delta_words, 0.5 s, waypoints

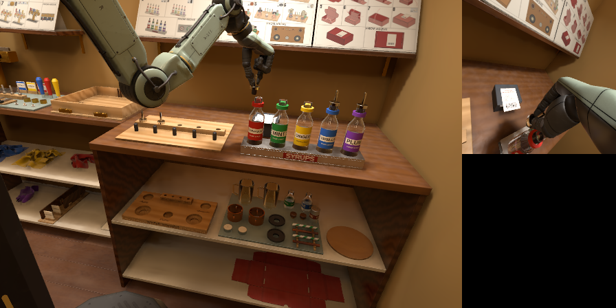R 94 178 948, 4 100 3, 88 -4 47, 0, tips 19 45 148, 22 66 150, 8 54 76, -13 52 67. Base. Camera 439, 2 45 89, 100 -4 0

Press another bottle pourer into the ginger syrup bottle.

R right 110 up 16 near 45 tipaway 0t503512496i502488496m500500501r500500500 B500500500
